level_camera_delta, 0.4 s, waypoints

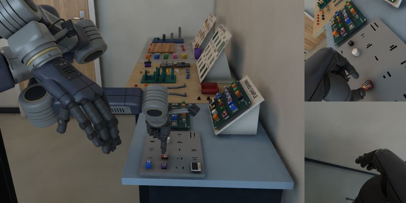R -124 257 484, 0 100 0, 90 0 -45, 96, tips 15 -12 123, 21 106 124, 4 106 125, -13 107 122, -28 104 102. L 24 497 843, 0 100 4, -7 4 -100, 10, tips 15 -29 125, 15 -64 126, 6 -43 75, -10 -40 66, -22 -39 60. Base. Camera 1355, -1 38 93, 100 3 0

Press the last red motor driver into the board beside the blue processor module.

R500500500500500500500 L501501502500500500501t500499500i500499500m500500500r500500500l501500499 B500500500
